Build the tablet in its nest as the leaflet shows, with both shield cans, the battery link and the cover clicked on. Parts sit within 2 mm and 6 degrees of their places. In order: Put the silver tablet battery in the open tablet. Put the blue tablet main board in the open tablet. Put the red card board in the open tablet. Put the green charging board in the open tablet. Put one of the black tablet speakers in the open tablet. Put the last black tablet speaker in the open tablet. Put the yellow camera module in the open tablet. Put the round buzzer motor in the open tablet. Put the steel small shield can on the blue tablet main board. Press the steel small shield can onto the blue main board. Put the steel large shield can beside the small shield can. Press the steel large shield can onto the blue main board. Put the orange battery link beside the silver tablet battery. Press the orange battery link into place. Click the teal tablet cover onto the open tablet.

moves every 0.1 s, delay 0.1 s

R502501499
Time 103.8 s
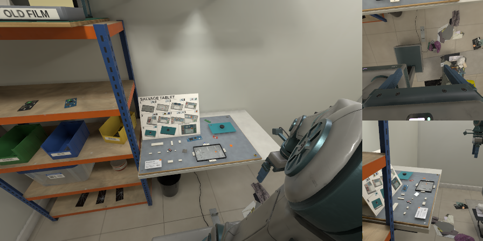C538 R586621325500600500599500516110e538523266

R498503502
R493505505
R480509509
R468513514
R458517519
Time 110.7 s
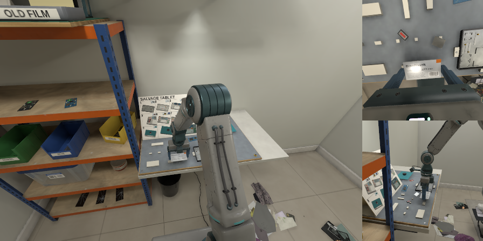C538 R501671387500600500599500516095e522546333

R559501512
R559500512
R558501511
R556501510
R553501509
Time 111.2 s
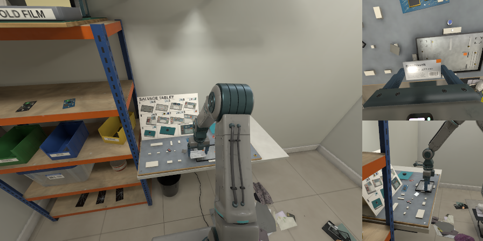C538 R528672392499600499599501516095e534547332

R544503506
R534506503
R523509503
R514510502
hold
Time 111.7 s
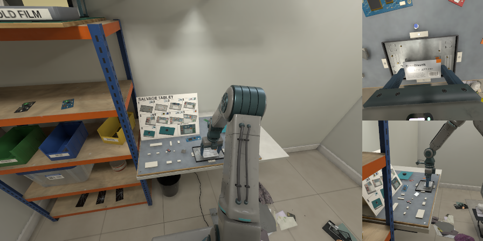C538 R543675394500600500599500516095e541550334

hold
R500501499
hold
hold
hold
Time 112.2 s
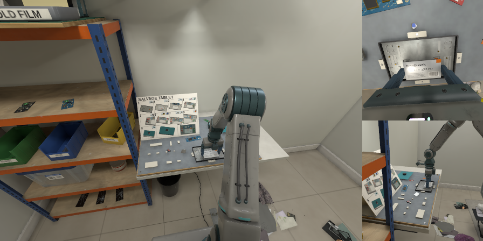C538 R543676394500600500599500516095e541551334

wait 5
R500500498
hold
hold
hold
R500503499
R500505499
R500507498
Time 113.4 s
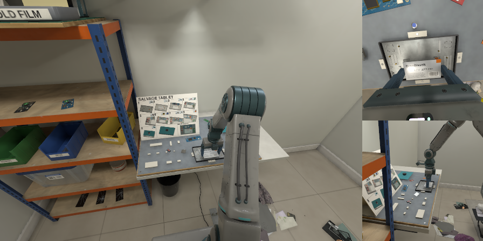C538 R543677394500600500599500516095e541551335

R500506498
R500505498
R501503499
R501502499
hold
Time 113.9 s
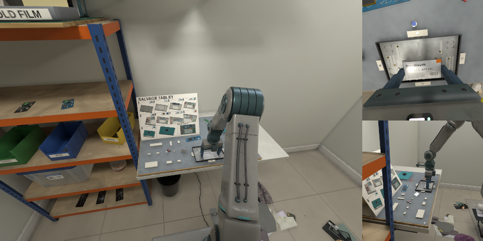C538 R543679394500600500599500516095e541552336

hold
hold
R500500499500500500510
R500501499500500500503
R500497499
R500490499
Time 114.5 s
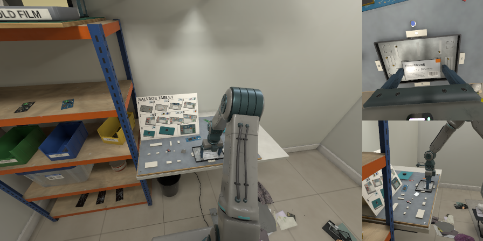C538 R543679394500600500599500516098e541552335

R501488499
R500493499
hold
hold
hold
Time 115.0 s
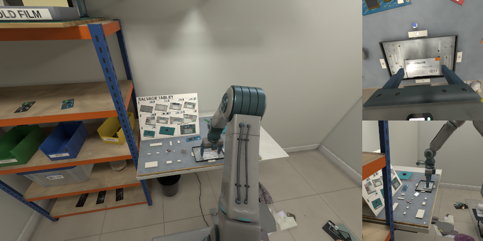C538 R543676394500600500599500516098e541550334

R500495501
R498489506500502500460
R494488517500512500460
R489493528500524500460
R487498532500533500463
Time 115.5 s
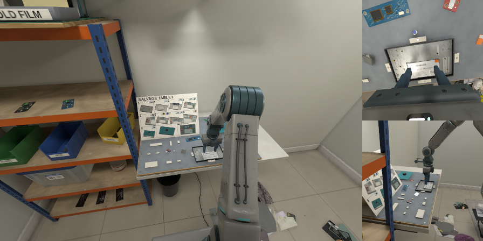C538 R540672400500600500600500500053e538551335

R488500530500537500500
R490499527501538500500
R491500526501538500500
R491501525501537500500
R491501525500537501500
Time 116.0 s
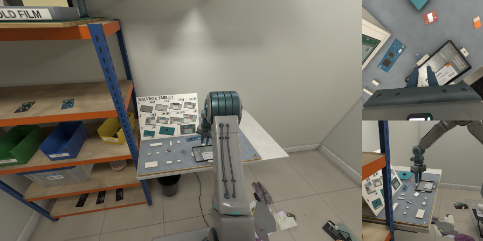C538 R535671415500600500580500440021e528559343

R490501526500537501500
R490502526501536500500
R490503524501531500500
R491504521501525500500
R494506516500517500500
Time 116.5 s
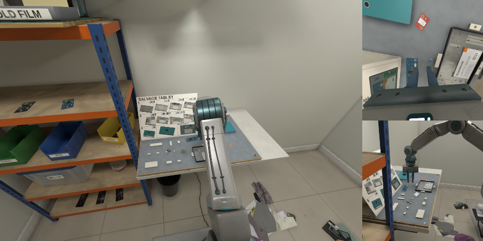C538 R529672428500600500535500406021e521569349

R496507510500510500500
hold
R500501500501502500500
R501500499
R501500499500500500500
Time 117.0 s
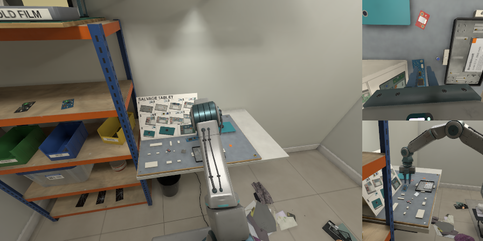C538 R528674431500600500526500403021e520573351

hold
hold
hold
R501506499500500500494
R501512499
R501514499500499500500
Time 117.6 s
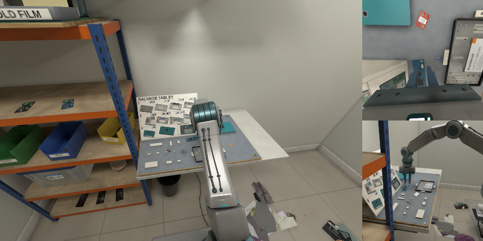C538 R528675431500600500526500404021e520574352

R501511499
R501507499
R501505499
R500502499
hold
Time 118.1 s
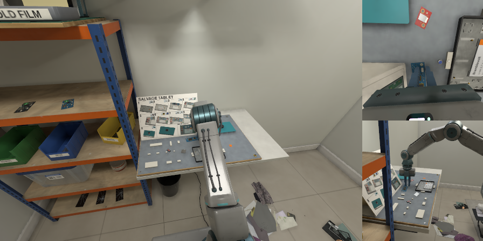C538 R529679431500600500527500404015e520576353

R500500499
hold
hold
R501500499501500500485
hold
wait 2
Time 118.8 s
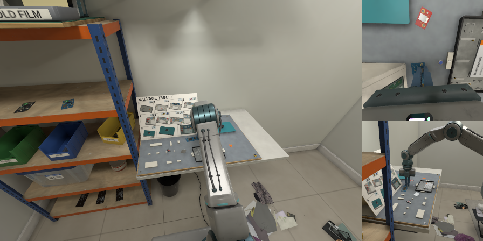C538 R529679431500600500527500404005e520576353

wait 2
R500495498
R502489496
R509482487500501500500
R518481477500502500500
R526485467500504501500
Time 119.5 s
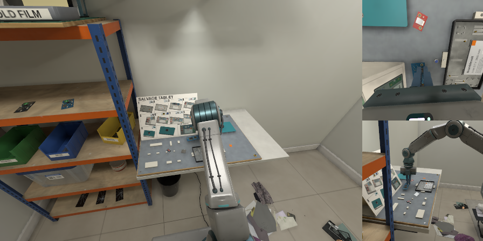C538 R532673427500600501526500403005e521569349

R530493462499505501500
R531500460499505500500
R529503463500505500500
R524507469500504500500
R518509477
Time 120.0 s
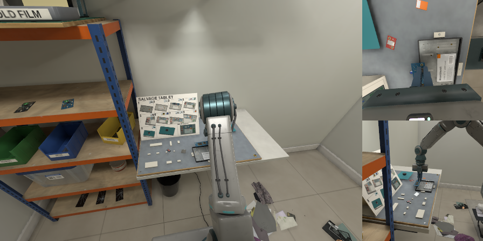C538 R546673409500600501518501402005e527558342

R510511486499501500500
R505509493500501500500
R502506497
hold
hold
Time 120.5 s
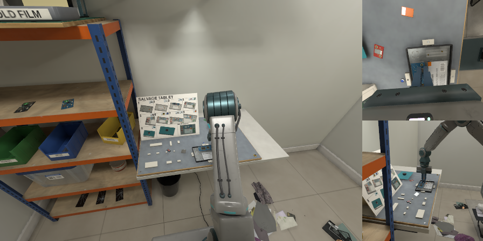C538 R549676406500600500517500401005e529558342

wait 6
R501502499
R501504499
R501506500
R501505500
R501504499
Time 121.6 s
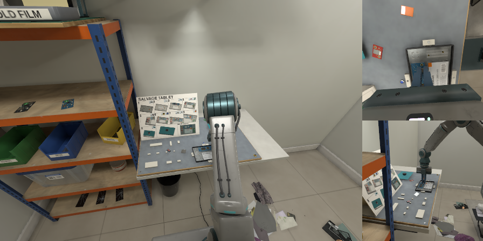C538 R549678406500600500517500401005e529559342

R501503499
hold
hold
hold
R500501499500500500510
R500501500500500500508
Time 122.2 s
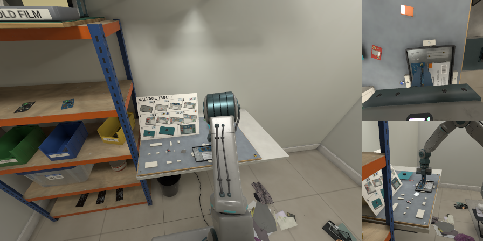C538 R549678406500600500517500401005e529559343

hold
hold
hold
R501499500
R501493499
R501488499
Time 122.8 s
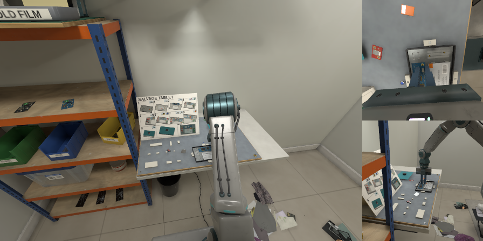C538 R549678406500600500517500401013e529559342

R500490499
hold
hold
hold
hold
R501495501
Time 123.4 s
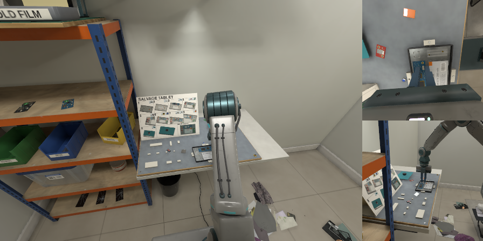C538 R549675407500600500517500401013e529558342

R502490505500498500536
R506490516500488500500
R509495526500477499500
R511499530500468499500
R510499528500465500500
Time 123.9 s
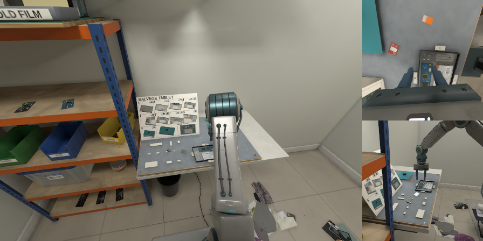C538 R551672416500600500542500409049e532561344

R510499525500464500500
R509501525500464500500
R508502525500465500500
R508502525500467500500
R508503523501472500500
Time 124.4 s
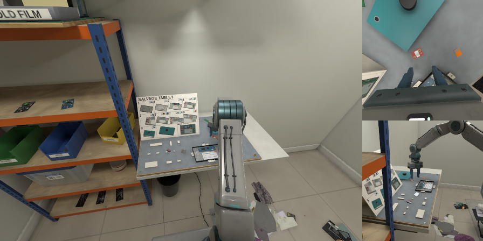C538 R556672429500600500587500450049e541571351

R507505520501477500500
R506507513500484500500
R503507508500490500500
R501505502
R501502500
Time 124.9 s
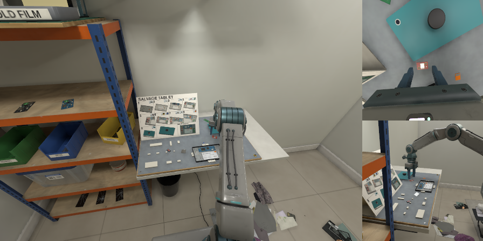C538 R557674436500600500597500474049e544580354

hold
hold
hold
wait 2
R500506498500500500494
R499512498
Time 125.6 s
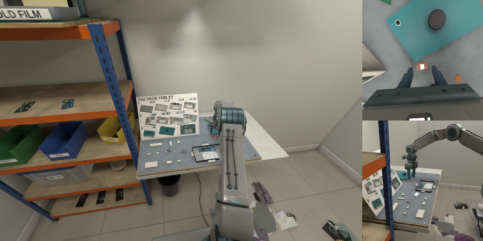C538 R558674436500600500597500474046e544580355

R499515498
R500512499
R500508499
R500505499
R500503498
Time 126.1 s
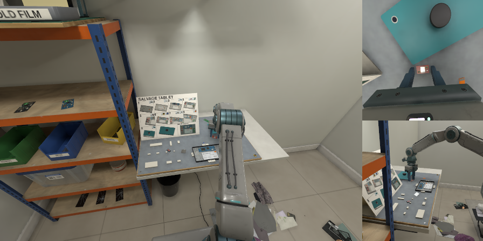C538 R557680436500600500597500474043e544583356

hold
hold
hold
R501501498500500500487
hold
R501500498
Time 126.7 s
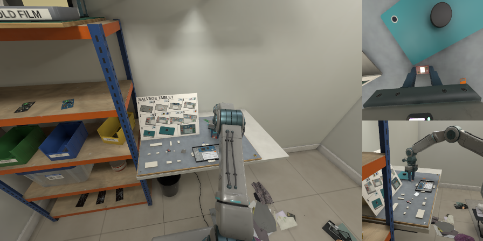C538 R557680436500600500597500474033e544582356

hold
hold
hold
R500493498
R498486496500497500500
R489480487500487500500
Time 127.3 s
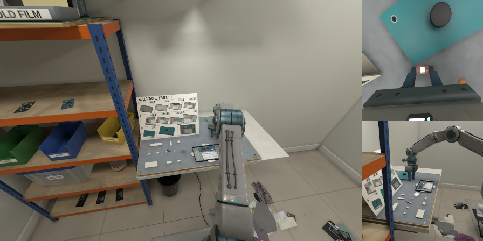C538 R557678436500600500597500474034e544581355

R480481478500475500500
R475486473500466500500
R476492473500463500500
R478498475499463500500
R479499476499463500500
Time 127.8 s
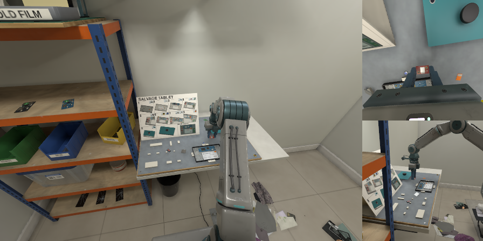C538 R547671425500600500597500523034e542566347

R479500477500462500500
R480500478500462500500
R481501478500463500500
R481501478499463500500
R480501477500462500500
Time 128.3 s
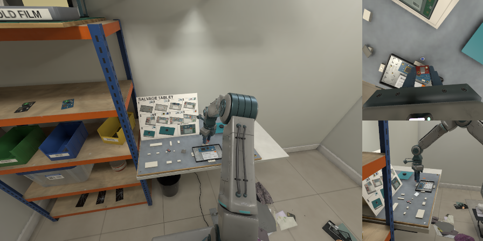C538 R537671414500600500564500577034e543558341

R479501477500462500500
R478502476500464500500
R478504475500465500500
R479507476500470500500
R482509480500475500500
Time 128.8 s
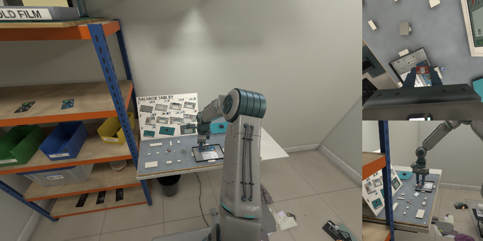C538 R527672403500600501505499600034e544554337

R488510487499483500500
R494510492499490500500
R498507496500496501500
hold
hold
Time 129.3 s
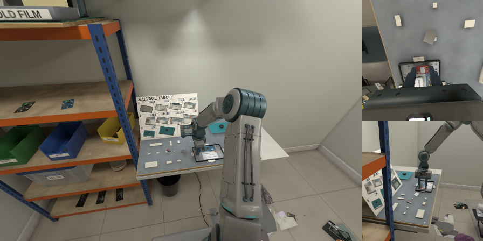C538 R522676398500600500483500599034e544554337

hold
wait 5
R501503499
R501505499
R501505499
R501504499
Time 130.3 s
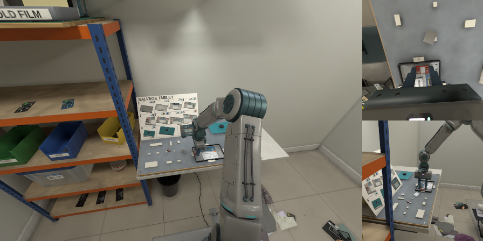C538 R522677398500600500484500599034e544555338

R501504499
R501504499
hold
hold
R500501499500500499510
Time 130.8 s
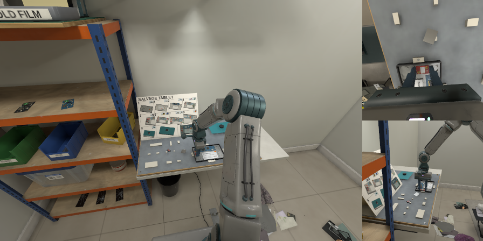C538 R522679398500600500484500599034e544556339

R500501499500500499503
R500497499500500500500
R500491499
R501489499
R501493499
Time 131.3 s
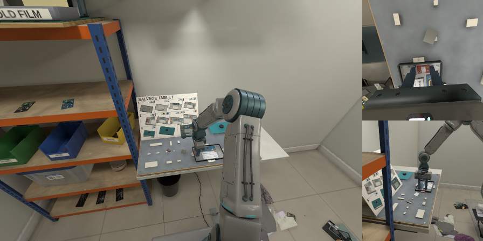C538 R522676398500600500484500599037e544554337

hold
hold
R500494499
R500488499
R500484499
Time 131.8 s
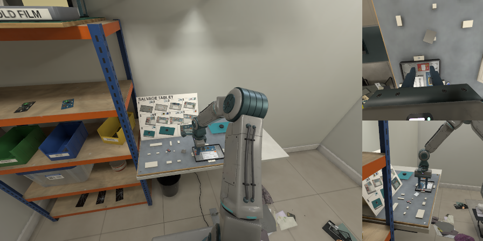C538 R522673398500600500484500599037e544553336

R501486499
R501491499
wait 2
R500501499
hold
R499500502
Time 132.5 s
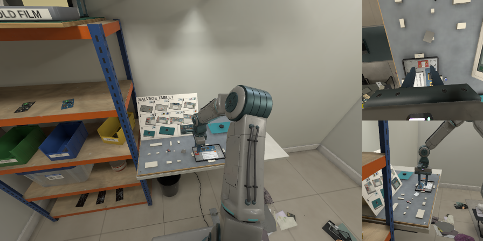C538 R522669398500600500484500599037e544551334

R499500509
R498501514
R498501514
R499501510
hold
